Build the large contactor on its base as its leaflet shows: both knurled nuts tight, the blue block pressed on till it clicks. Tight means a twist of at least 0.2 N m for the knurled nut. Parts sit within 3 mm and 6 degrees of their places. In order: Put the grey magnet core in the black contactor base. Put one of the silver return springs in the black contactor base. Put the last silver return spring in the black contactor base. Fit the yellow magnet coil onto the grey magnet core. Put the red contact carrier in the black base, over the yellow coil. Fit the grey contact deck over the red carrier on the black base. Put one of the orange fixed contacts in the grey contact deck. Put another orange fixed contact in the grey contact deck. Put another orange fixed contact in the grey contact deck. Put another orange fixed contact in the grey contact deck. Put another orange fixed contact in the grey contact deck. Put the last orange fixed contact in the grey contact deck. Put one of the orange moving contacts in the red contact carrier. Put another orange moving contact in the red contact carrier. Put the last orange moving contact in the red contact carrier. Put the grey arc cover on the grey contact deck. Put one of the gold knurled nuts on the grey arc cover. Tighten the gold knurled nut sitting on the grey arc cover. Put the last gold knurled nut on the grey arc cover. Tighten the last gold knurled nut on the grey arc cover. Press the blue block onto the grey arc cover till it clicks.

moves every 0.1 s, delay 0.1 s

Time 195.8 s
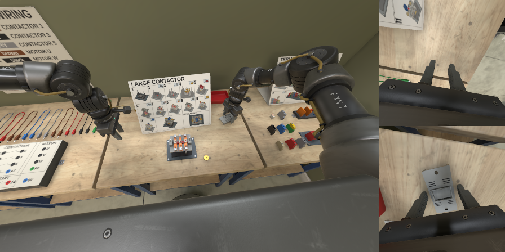C555 R562658378500600500547500412068e590551337 L420625325500600500513500401030e373530297 E493555

hold
hold
R500500500500499500478
hold
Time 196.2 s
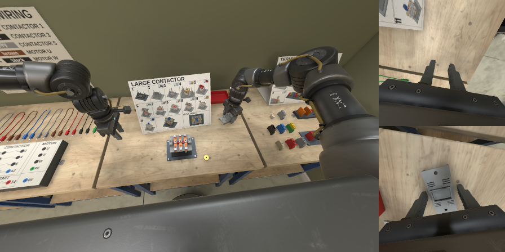C555 R562658378500600500548500412068e590551337 L420625325500600500513500401030e373530297 E493555

hold
R500499500
hold
hold
R496494498500501500500
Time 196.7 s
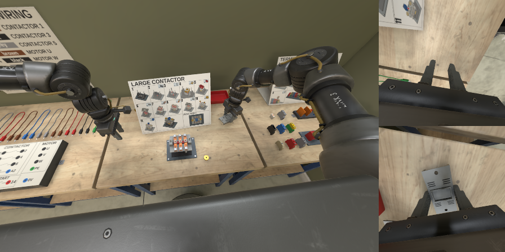C555 R562658378500600500548500412052e590551337 L420625325500600500513500401030e373530297 E493555

R491485494500502500500
R481476487500503500500
R471473478500504500500
R462473473500505500500
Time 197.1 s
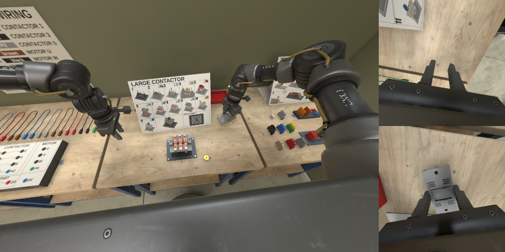C555 R554650373500600500544500410052e590545337 L420625325500600500513500401030e373530297 E493555

R460476471500506500500
R459478471499506500500
R460478471499506500500
R460479471499505500500e476486504
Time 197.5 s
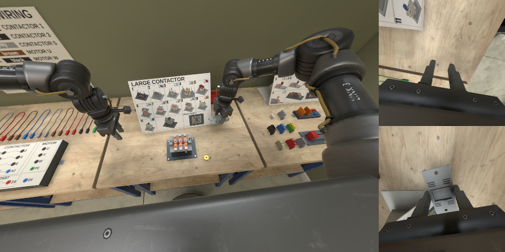C555 R540642363500600500538500407052e587541338 L421625325500600500513500401030e373530297 E493555

R459478470500506500500e475485503
R458478470500506500500e472487503
R459478470499506500500e471488502
R459478472499506500500e468486501
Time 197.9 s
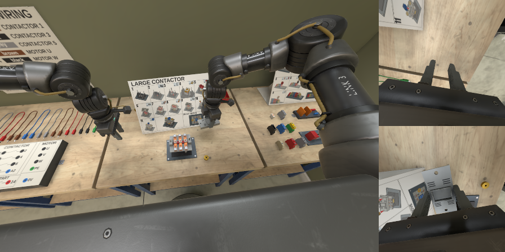C555 R523633350500600500530500405052e577535339 L420625325500600500513500401030e373530297 E493555

R459479470500506500500
R460479471500505500500
R459478471500506500500
R459482471500506500500
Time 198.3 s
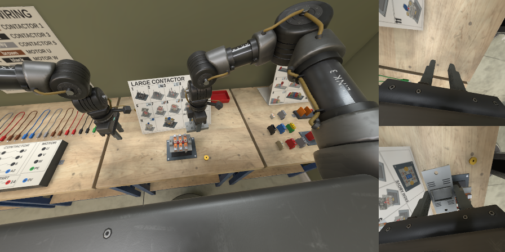C555 R507624338500600500522500402052e564529339 L421624325500600500513500401030e373530297 E493555

R459487470500506500500
R464498474499505500500
R474513481499504501500
R485523489
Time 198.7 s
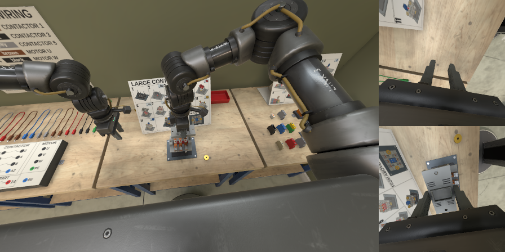C554 R491620327501600500514500401052e548527337 L421624325500600500513500401030e373530297 E493555

R495526496
R499520499
R501510500
hold
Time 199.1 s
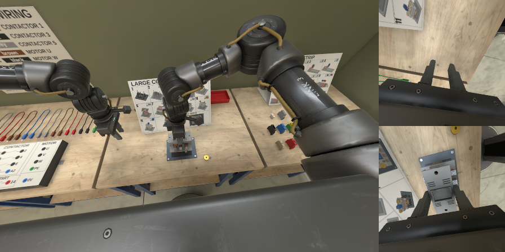C555 R488629325500600499513499401052e543535337 L420624325500600500513500401030e373530297 E493555

hold
hold
R500504501501500499500
R500508501
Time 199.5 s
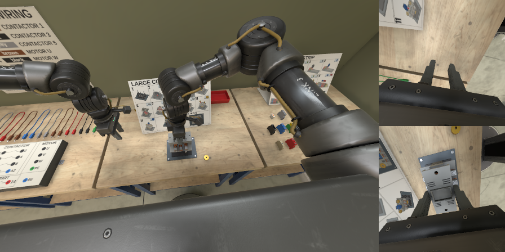C555 R489630325500600500513500401052e542535337 L420624325500600500513500401030e373530297 E493555

R500511500
R500512500
R500513500
R500512500
